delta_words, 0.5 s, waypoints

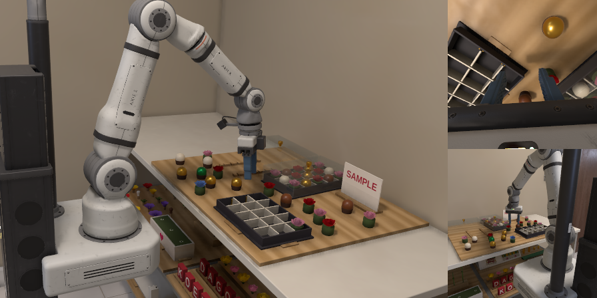R 113 525 1388, 9 100 -3, 30 0 96, 50. Base. Camera 1404, 2 31 95, 100 -6 0

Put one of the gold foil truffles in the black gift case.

R left 34 down 12 away 69 tipaway 2 tipleft 5 B500500500
